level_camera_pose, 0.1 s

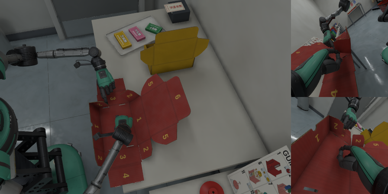R -114 1056 494, -1 100 5, -10 -5 99, 0, tips 33 78 94, 29 110 121, 5 40 64, -10 38 59, -22 37 55. L -198 1047 679, 13 94 -31, -35 34 87, 0, tips 32 -78 94, 28 -109 122, 6 -40 64, -10 -37 58, -22 -38 55. Base. Camera 1842, 0 84 54, 100 0 0
R472764374499600505490495599000t500500500i500500500m500500500r500500500l500500500 L451762420513594469465534587000t500500500i500500500m500500500r500500500l500500500 B500500500

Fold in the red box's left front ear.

R471767372500600499489501599000t500500501i499478505 L449761412509595469475532591000t499500499i500498499l501501501
